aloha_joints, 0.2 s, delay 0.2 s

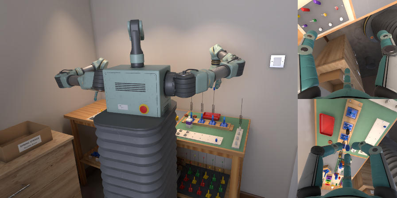R joints 96 39 -81 69 -136 129 4, 597 -308 1097, 1 0 -100, -94 34 -1, 27, tips 0 -22 146, 19 10 146, -19 11 146. L joints 65 79 -52 116 -136 130 -102, 374 439 1038, 0 0 -100, 0 -100 0, 142, tips 0 82 147, 71 -41 147, -71 -41 147. Torso joints 410. Base. Camera -825 -401 1446, 88 37 -30, 37 -93 -5
[1.127, 1.379, -0.912, 2.021, -2.369, 2.269, -1.774, 1.00, 0.000, 0.082, 0.147, 0.071, -0.041, 0.147, -0.071, -0.041, 0.147, 1.678, 0.673, -1.420, 1.203, -2.382, 2.248, 0.076, 0.19, 0.000, -0.022, 0.146, 0.019, 0.010, 0.146, -0.019, 0.011, 0.146, 0.410, 0.000, 0.000, 0.000]

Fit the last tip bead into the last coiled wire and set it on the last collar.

[1.128, 1.379, -0.911, 2.023, -2.369, 2.271, -1.773, 1.00, 0.000, 0.082, 0.147, 0.071, -0.041, 0.147, -0.071, -0.041, 0.147, 1.694, 0.788, -1.418, 1.373, -2.366, 2.281, 0.114, 0.21, 0.000, -0.023, 0.146, 0.020, 0.011, 0.147, -0.019, 0.011, 0.146, 0.410, 0.000, 0.000, 0.000]
